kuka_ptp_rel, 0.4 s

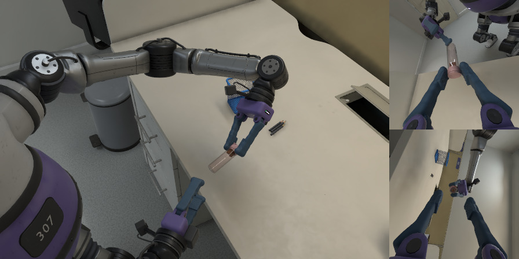R joints 45 13 -66 93 -72 21 -150, 446 180 913, 9 100 0, 0 0 100, 48. L joints 57 56 -48 71 128 -100 63, 495 328 922, -22 -83 -51, -78 47 -41, 25. Torso joints 160. Camera 652 -297 1643, -27 65 -71, 94 33 -6

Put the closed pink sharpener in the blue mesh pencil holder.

R: PTP_REL {A1 -2.56, A2 7.88, A3 1.48, A4 8.23, A5 0.51, A6 0.54, A7 0.67}
L: PTP_REL {A1 12.42, A2 1.85, A3 -9.66, A4 -5.17, A5 -10.23, A6 -11.91, A7 14.88}
L: GRIP(0.0)
SET_torso({t1 -1.0})
